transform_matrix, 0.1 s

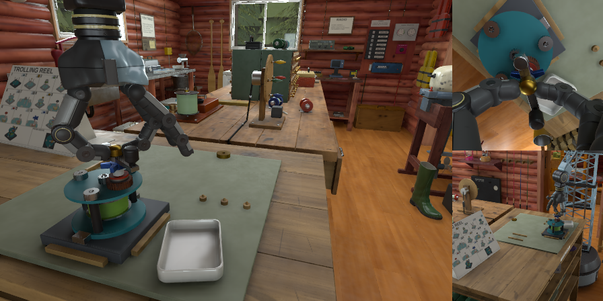R 815 23 1057, 0 0 -100, -72 -70 0, 15, tips 0 -20 157, 30 109 168, 0 18 158, -30 109 168. Camera 551 377 1223, 21 -91 -35, -97 -23 1
matrix: 0.697 -0.717 -0.003 0.815 -0.717 -0.697 -0.003 0.023 0.000 0.004 -1.000 1.057; gripper: 0.015; thumb: 0.000 -0.020 0.157; index: 0.030 0.109 0.168; middle: 0.000 0.018 0.158; ring: -0.030 0.109 0.168

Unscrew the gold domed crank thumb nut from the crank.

matrix: 0.768 -0.640 -0.003 0.816 -0.640 -0.768 -0.004 0.023 0.000 0.005 -1.000 1.057; gripper: 0.000; thumb: 0.000 -0.013 0.154; index: 0.030 0.102 0.172; middle: 0.000 0.006 0.153; ring: -0.030 0.102 0.172
